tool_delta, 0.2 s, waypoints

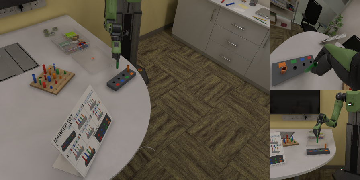R -36 1072 1384, 0 100 0, 8 0 -100, 5, tips 15 31 124, 16 57 126, 7 45 63, -10 43 55. Base. Camera 1247, 6 70 71, 100 -8 0

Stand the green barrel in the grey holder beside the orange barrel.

R539506520500500486495t501514496i502487496m500500500r500499501 B500500500
